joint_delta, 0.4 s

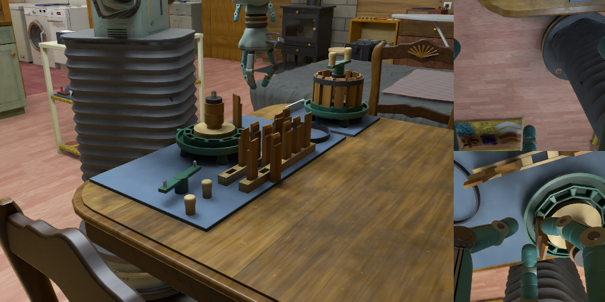R joints 107 51 -112 100 -110 95 -1, 501 -305 918, 2 0 -100, -95 -32 -2, 28, tips 0 -22 147, 19 11 147, -19 11 146. L joints 119 44 -99 116 -103 111 -55, 414 198 1044, 0 0 -100, 0 -100 0, 142, tips 0 82 147, 71 -41 147, -71 -41 147. Torso joints 310. Base. Camera 664 -1477 1186, -19 91 -37, 98 20 -1

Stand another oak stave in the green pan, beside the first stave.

R450448517337508494603499t500500500i500500500m500500500 B500500500
